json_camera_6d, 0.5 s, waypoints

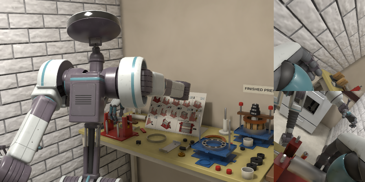R -131 185 1843, 4 97 22, -66 19 -72, 29, tips 22 37 152, 34 85 154, 9 86 154. L -573 315 1529, 85 -10 51, 52 18 -83, 60, tips 21 -18 153, 30 -98 155, 6 -98 154. Base. Camera 675, -5 -98 -20
{"right": {"position": [-0.131, 0.185, 1.843], "rotation": [0.746, 0.116, -0.656, -0.664, 0.193, -0.722], "gripper": 0.029, "thumb": [0.022, 0.037, 0.152], "index": [0.034, 0.085, 0.154], "middle": [0.009, 0.086, 0.154]}, "left": {"position": [-0.573, 0.315, 1.529], "rotation": [0.005, -0.978, -0.209, 0.521, 0.180, -0.834], "gripper": 0.060, "thumb": [0.021, -0.018, 0.153], "index": [0.030, -0.098, 0.155], "middle": [0.006, -0.098, 0.154]}, "base": [0.000, 0.000, 0.000]}

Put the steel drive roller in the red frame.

{"right": {"position": [-0.130, 0.209, 1.848], "rotation": [0.746, 0.117, -0.656, -0.665, 0.193, -0.722], "gripper": 0.014, "thumb": [0.028, 0.079, 0.133], "index": [0.030, 0.062, 0.147], "middle": [0.008, 0.065, 0.145]}, "left": {"position": [-0.573, 0.315, 1.528], "rotation": [0.004, -0.978, -0.209, 0.521, 0.180, -0.834], "gripper": 0.060, "thumb": [0.022, -0.018, 0.153], "index": [0.030, -0.098, 0.155], "middle": [0.006, -0.098, 0.154]}, "base": [0.000, 0.000, 0.000]}
